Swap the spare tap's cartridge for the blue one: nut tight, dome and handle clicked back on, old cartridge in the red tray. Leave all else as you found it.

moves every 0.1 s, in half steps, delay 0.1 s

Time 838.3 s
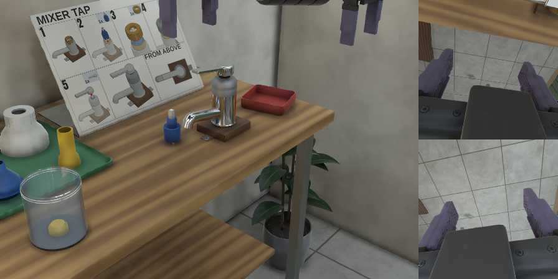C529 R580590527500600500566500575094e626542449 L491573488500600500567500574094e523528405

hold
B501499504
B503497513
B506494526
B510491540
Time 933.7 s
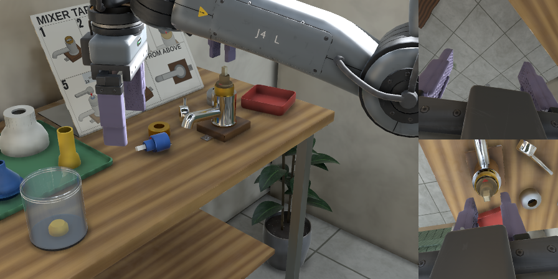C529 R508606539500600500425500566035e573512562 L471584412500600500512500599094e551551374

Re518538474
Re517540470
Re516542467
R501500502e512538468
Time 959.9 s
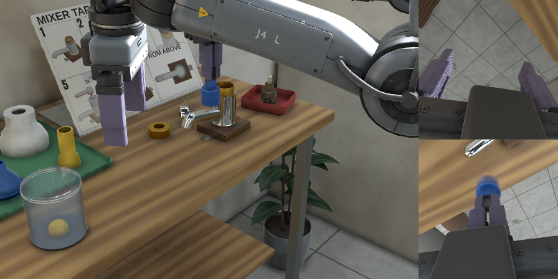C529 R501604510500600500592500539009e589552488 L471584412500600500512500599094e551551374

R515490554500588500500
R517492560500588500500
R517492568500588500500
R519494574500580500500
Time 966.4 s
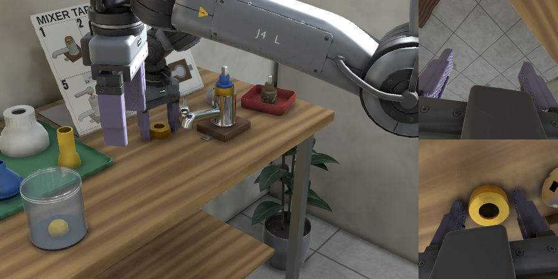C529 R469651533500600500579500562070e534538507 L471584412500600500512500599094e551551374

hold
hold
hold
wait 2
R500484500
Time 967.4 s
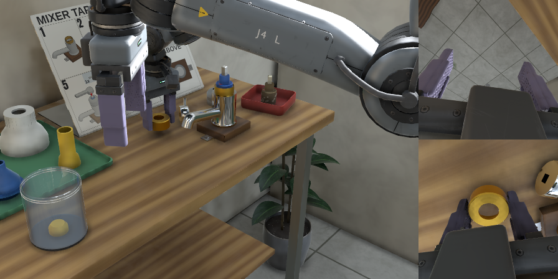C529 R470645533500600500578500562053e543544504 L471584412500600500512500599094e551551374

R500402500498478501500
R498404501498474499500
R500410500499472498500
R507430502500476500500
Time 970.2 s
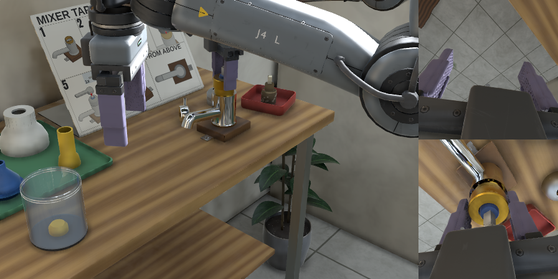C529 R508623539500600500454500589053e581552495 L471584412500600500512500599094e551551374

R498506501498476501500
hold
hold
R501504502500524500500
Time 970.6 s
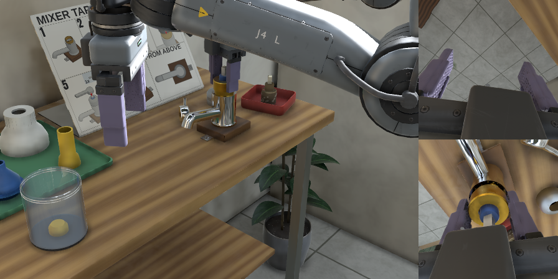C529 R508623539500600500441500581053e581552498 L471584412500600500512500599094e551551374

R501504502500552500500
R501504502500578500500
R501504502500598500500
R501504502500606500500
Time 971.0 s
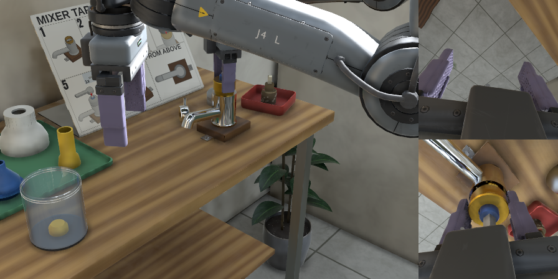C529 R508623539500600500481500598053e581552495 L471584412500600500512500599094e551551374

R501504502500608500500
R501504502500608500500
R501504502499608498500
R500504500499608498500
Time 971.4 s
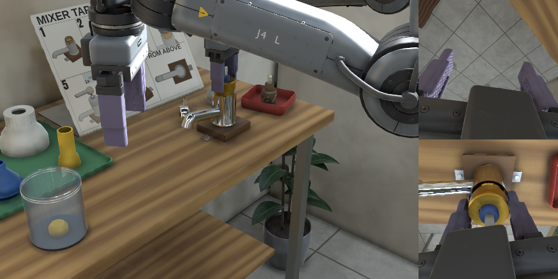C529 R508624539500600500557500582053e582553489 L471584412500600500512500599094e551551374

R500504500500608500500
R500504500500608500500
R500504500500608500500
R500504500500610500500
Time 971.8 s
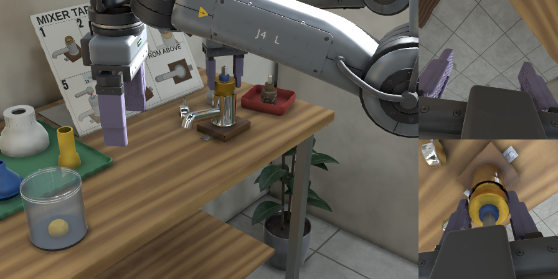C529 R508624539500600500599500516053e580553487 L471584412500600500512500599094e551552374

R500504500500610500500
R500504500500608500500
R500504500499608498500
R499504498499608498500
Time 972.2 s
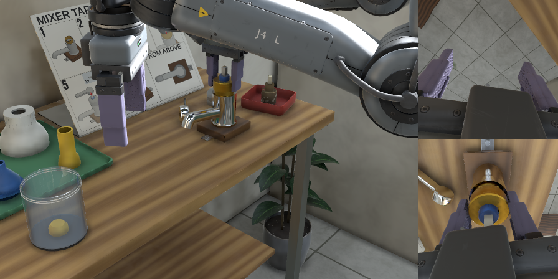C529 R508624539500600500579500439053e577553485 L471584412500600500512500599094e551552374

R499504498500608500500e473498493
R499502498500608500500
R499502498500608500500
R499502498500608500500
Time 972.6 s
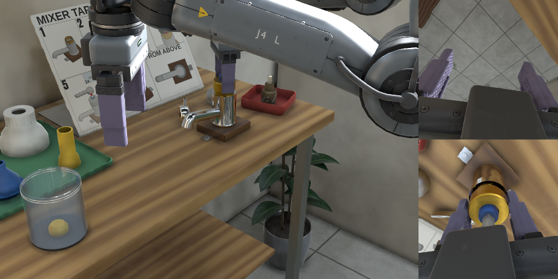C529 R508624539500600500511500401053e571552484 L471584412500600500512500599094e551552374

R499502498500608500500
R499502498500608500500e443486474
R499502498500604500500e452488476
R499502498500588500500e470492483
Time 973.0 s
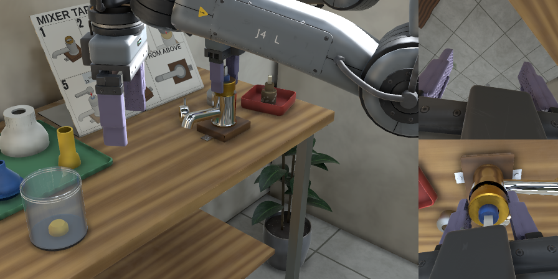C529 R508624539500600500437500423053e560550481 L471584412500600500512500599094e551551374

R499502498500568500500e490496493
R500502500500538500500
hold
hold
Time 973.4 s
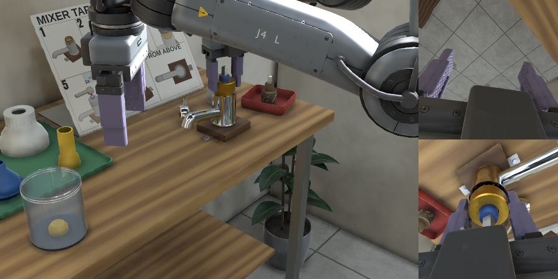C529 R508624539500600500412500453053e556549479 L471584412500600500512500599094e551551374

hold
R502504499500504500511
hold
hold
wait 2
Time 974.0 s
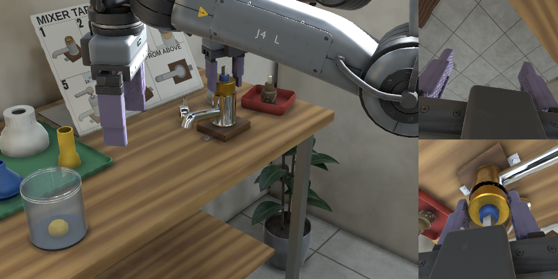C529 R508624540500600500411500454063e556549479 L471584412500600500512500599094e551551374

hold
R499498498500488500500
R498498501500464500500
R501500502500436500500e540512518
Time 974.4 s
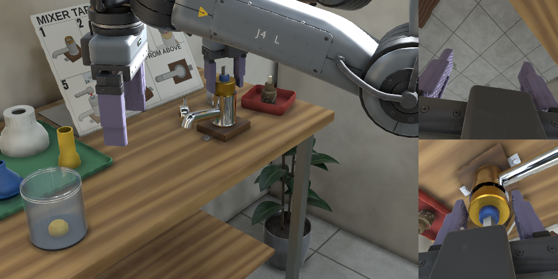C529 R508624539500600500412500453064e557549479 L471584412500600500512500599094e551551374

R501500502500412500500
R502500499500400500500
R499500498499398502500
R500500500499396502500
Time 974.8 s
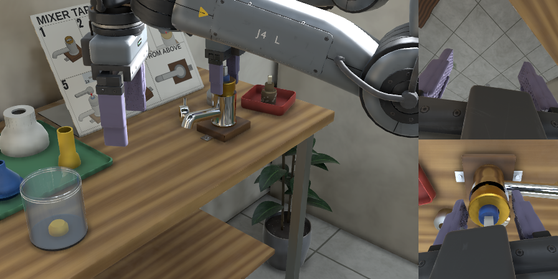C529 R508624539501600500458501409064e566552483 L471584412500600500512500599094e551552374

R500500500500396500500
R501500502500396500500
R499500502499396502500
R500500500499398502500
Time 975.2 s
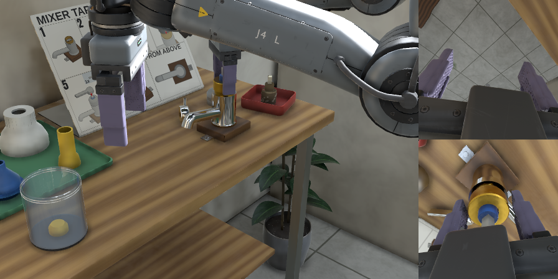C529 R508624539501600500527500404064e574553485 L471584412500600500512500599094e551552374

R499500498500398500500
R500498500500398500500
R499498502498396501500
R500500500498396501500
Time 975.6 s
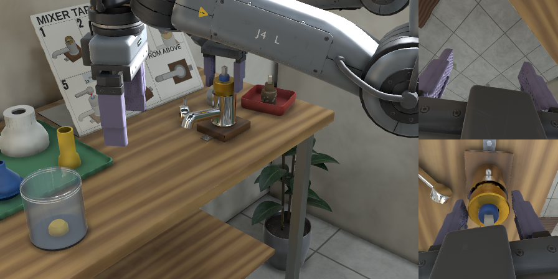C529 R508624539500600501592500461064e579553486 L471584412500600500512500599094e551552374

R500500500501398502500
R500500500501398502500
R498500501500396500500
R498500501500396500500
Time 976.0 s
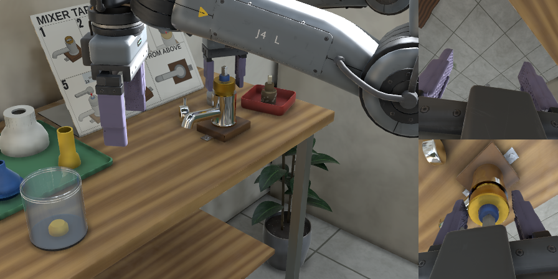C529 R508624539500600501592500539064e582553488 L471584412500600500512500599094e551552374

R500500500498396501500
R502500499498396499500e497500526
R498498501500396500500
R499498502500396500500
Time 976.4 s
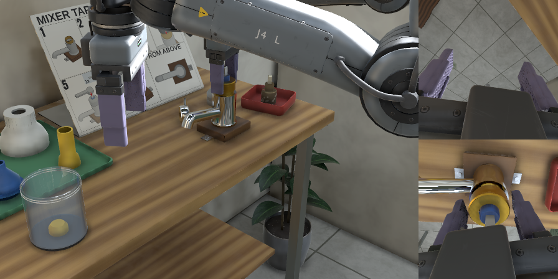C529 R508624539500600500535500594064e582553492 L471584411500600500512500599094e551552374

R499500498498398501500
R498500499498408501500
R499500502500426500500
R500500500500452500500
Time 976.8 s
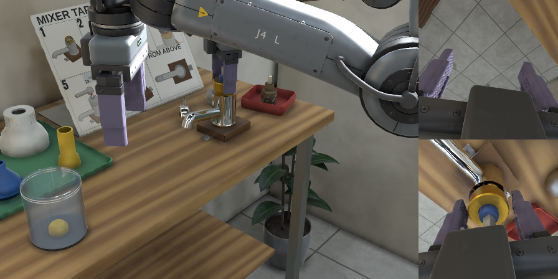C529 R508624539500600500460500592064e581552499 L471584412500600500512500599094e551552374

R502500499500480500500
hold
R500500500
R500500500500502500475
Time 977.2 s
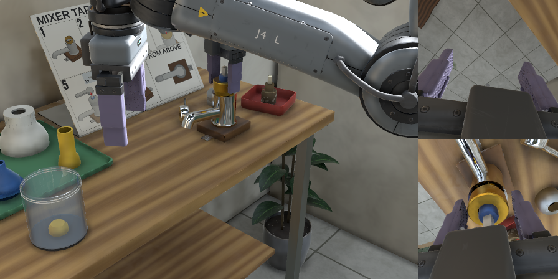C529 R508624539500600500440500580064e581552502 L471584412500600500512500599094e551552374

hold
R500500500
hold
hold
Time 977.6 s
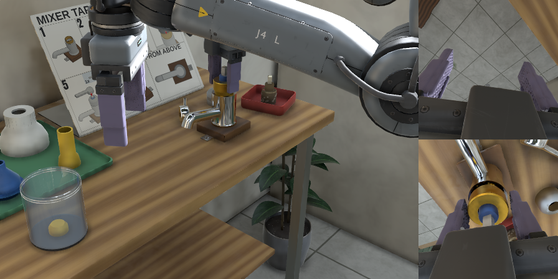C529 R508624539500600500441500581052e581552502 L471584412500600500512500599094e551551374

hold
R498500501500514500490
R499500502500536500490
R499500502500564500490
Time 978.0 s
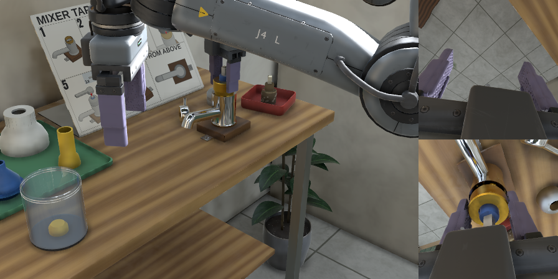C529 R508624539500600500442500582052e581552501 L471584412500600500512500599094e551552374

R499500502500588500500
R499500502500600500500
R498500501500604500500
R498500501500604500500
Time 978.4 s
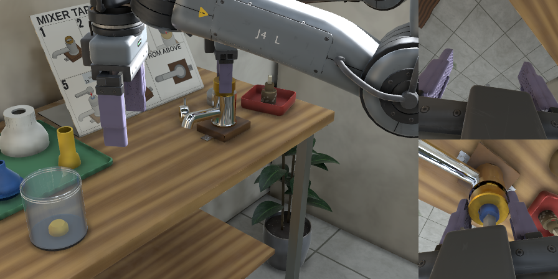C529 R508624539500600500502500600052e581552495 L471584411500600500512500599094e551551374

R498500501500604500500
R500500500500604500500
R500502500500604500500
R500502500500604500500
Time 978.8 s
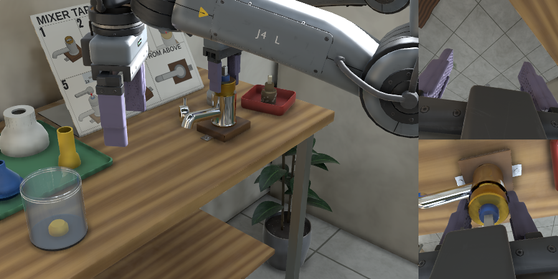C529 R508624539500600500574500567052e582553490 L471584411500600500512500599094e551552374

R500502500500604500500
R500502500500604500500
R500502500500604500500
R500502500500604500500
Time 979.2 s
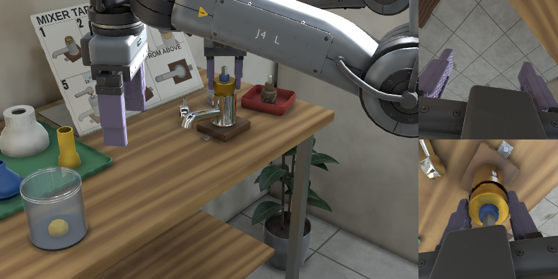C529 R508624539500600500600500493052e580553487 L471584412500600500512500599094e551552374

R500502500500604500500
R500502500500604500500
R500502500500602500500
R500502500500604500500e478500496
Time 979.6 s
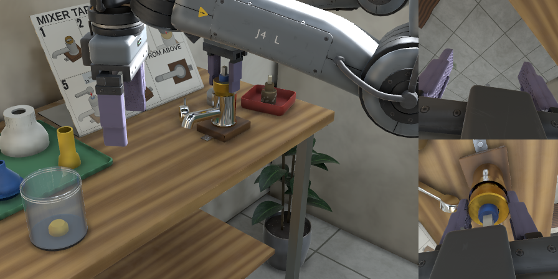C529 R508624539500600500564500423052e576553485 L471584412500600500512500599094e551552374

R500502500500604500500
R500502500500604500500
R500502500500604500500
R500502500500604500500
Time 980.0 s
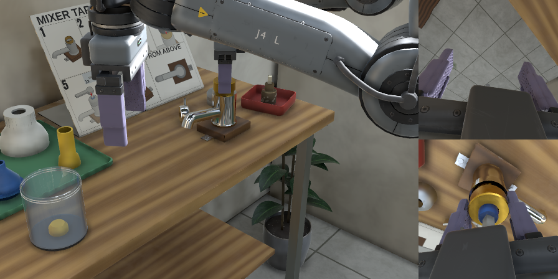C529 R508624539500600500489500401052e570552484 L471584412500600500512500599094e551552374

R500504500500604500500e450490483
R501504498500592500500
R501504498500572500500
R501504498499548498500
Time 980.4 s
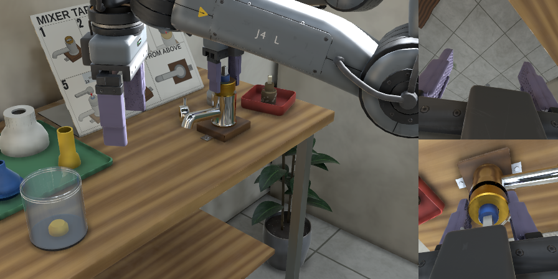C529 R508624539500600500423500436052e560550480 L471584412500600500512500599094e551552374

R501504498499520498500
R501504498500504500500
hold
hold
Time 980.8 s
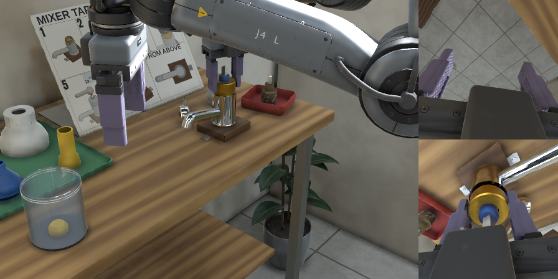C529 R508624540500600500411500455052e556549478 L471584412500600500512500599094e551552374

R501504498500498500511
hold
hold
hold
R498498501500498500500
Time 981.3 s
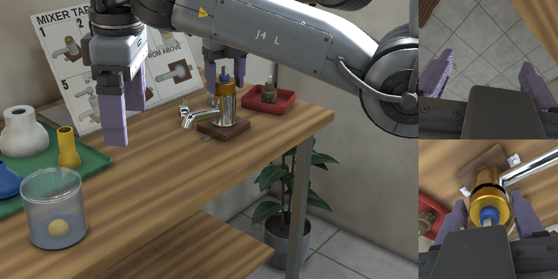C529 R508625539500600500411500455063e556549478 L471584412500600500512500599094e551552374

hold
R501500502500486500500
R501500502500462500500
R501500502500436500500e540510518
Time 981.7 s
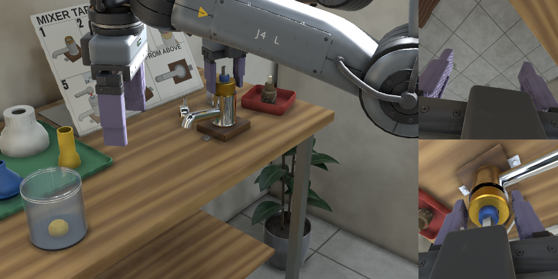C529 R508624539500600500415500447063e556549478 L471584412500600500512500599094e551552374

R501500502500414500500
R500500500500400500500
R498500501498396501500
R501500502499396502500
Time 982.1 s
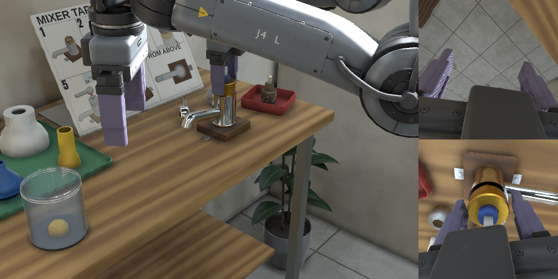C529 R508624539501600500467501406063e566552483 L471584412500600500512500599094e551552374

R501500502499396502500
R500500500500396500500
R498498501501398502500
R500498500499398502500
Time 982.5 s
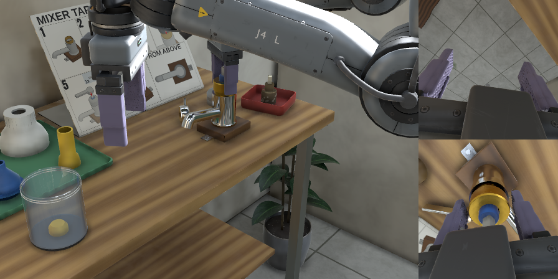C529 R508624539501600500546500411063e574553485 L471584412500600500512500599094e551552374

R500500500498396501500
R500500500500396500500
R500500500500398500500
R500500500500398500500
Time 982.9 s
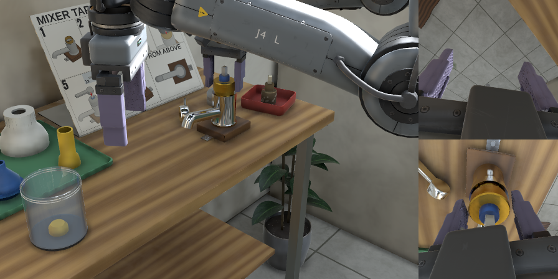C529 R508624539501600500596500471063e579553486 L471584412500600500512500599094e551552374

R498500501499396502500
R498500501498396501500
R500500500500398500500
R501500502500396500500
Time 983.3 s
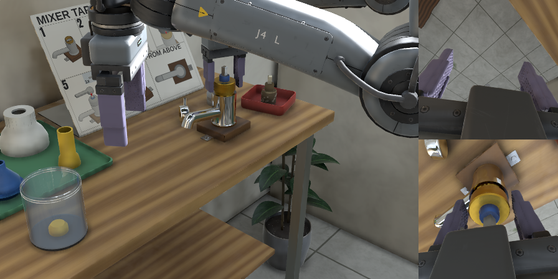C529 R508624539500600500587500549063e581553488 L471584412500600500512500599094e551552374

R500500500498396501500
R500500500498398501500e496500524
R499500498500396500500
R501498502500396500500
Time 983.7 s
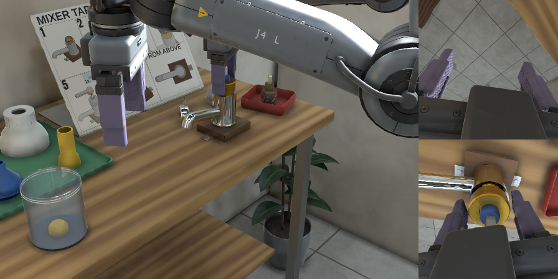C529 R508624539500600500526500597063e582553492 L471584411500600500512500599094e551552374

R498500501498398501500
R498500501498408501500
R498498501500426500500
R499500498500452500500
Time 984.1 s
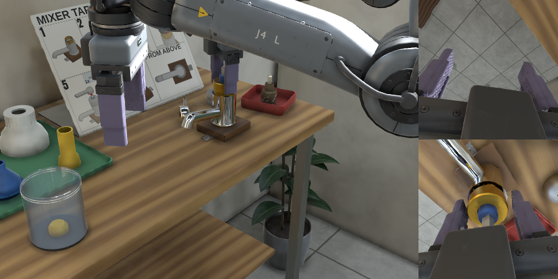C529 R508624539500600500460500592063e581552499 L471584412500600500512500599094e551552374

R500500500500480500500
hold
hold
R500500500500502500475
hold
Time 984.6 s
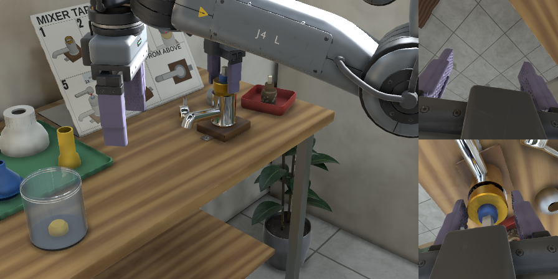C529 R508624539500600500441500581063e581552502 L471584412500600500512500599094e551552374

hold
hold
R499500502
R499500502500500500500
